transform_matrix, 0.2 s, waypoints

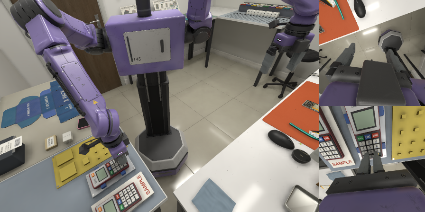R 509 -156 41, 0 0 -100, -87 -48 0, 14. L 348 472 257, 0 0 -100, 0 -100 0, 94. Base. Camera 807 -6 559, -74 3 -67, 11 99 -7
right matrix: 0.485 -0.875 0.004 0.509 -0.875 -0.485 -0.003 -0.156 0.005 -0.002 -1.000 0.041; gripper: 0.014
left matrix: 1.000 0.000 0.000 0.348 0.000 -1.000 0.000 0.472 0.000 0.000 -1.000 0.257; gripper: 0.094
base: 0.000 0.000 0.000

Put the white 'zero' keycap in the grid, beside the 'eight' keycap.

right matrix: 0.489 -0.872 0.004 0.509 -0.872 -0.489 0.003 -0.156 -0.001 -0.005 -1.000 0.040; gripper: 0.023
left matrix: 1.000 -0.001 -0.001 0.349 -0.001 -1.000 0.000 0.472 -0.001 0.000 -1.000 0.257
base: 0.000 0.000 0.001
